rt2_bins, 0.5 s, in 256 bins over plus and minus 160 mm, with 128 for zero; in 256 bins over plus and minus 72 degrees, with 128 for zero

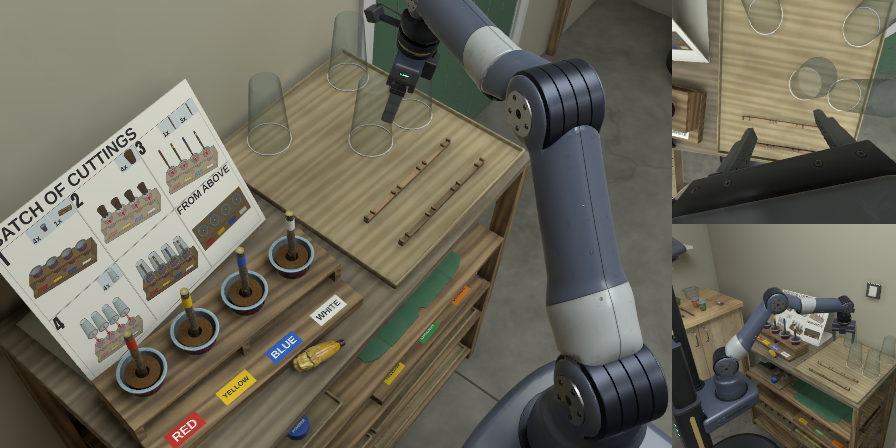R 631 -223 196, 18 10 -98, 49 -87 0, 84. Base. Camera -6 567 1139, 43 -44 -79, -71 -71 1

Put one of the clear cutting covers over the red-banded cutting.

0 130 126 127 128 128 128 61 185 101 128
